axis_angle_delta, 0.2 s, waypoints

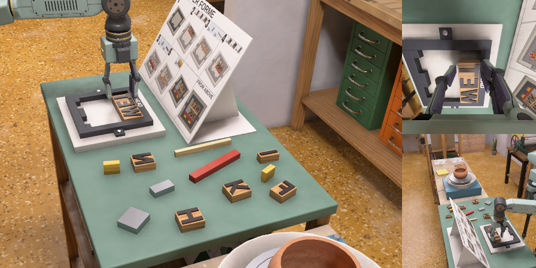R 645 216 62, 0 0 -100, 100 -9 0, 54. Base. Camera 253 -916 713, 41 73 -55, 88 -47 4

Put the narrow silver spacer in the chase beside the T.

position: -0.2 -1.2 2.2; rotation: 0.00 0.00 -1.00 5.0; gripper: 6.2
base: 0.0 0.0 0.0
